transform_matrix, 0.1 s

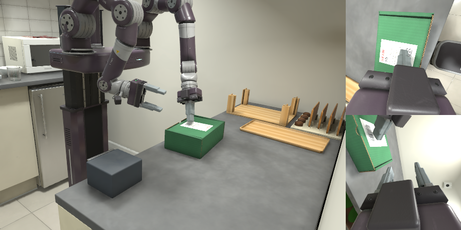R 401 -111 190, 95 26 -20, 20 1 98, 59. L 474 4 103, 33 -41 -85, -94 -3 -35, 0. Base. Camera 921 -887 443, -49 82 -31, 85 53 5
right matrix: -0.257 0.201 0.945 0.401 0.965 0.006 0.261 -0.111 0.047 0.980 -0.195 0.190; gripper: 0.059
left matrix: -0.120 -0.938 0.325 0.474 -0.910 -0.027 -0.415 0.004 0.398 -0.346 -0.850 0.103; gripper: 0.000
base: 0.000 0.000 0.000

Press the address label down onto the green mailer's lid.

right matrix: -0.256 0.201 0.946 0.402 0.965 0.004 0.261 -0.111 0.048 0.980 -0.195 0.190
left matrix: -0.120 -0.939 0.322 0.473 -0.909 -0.026 -0.415 0.004 0.398 -0.343 -0.851 0.091; gripper: 0.001
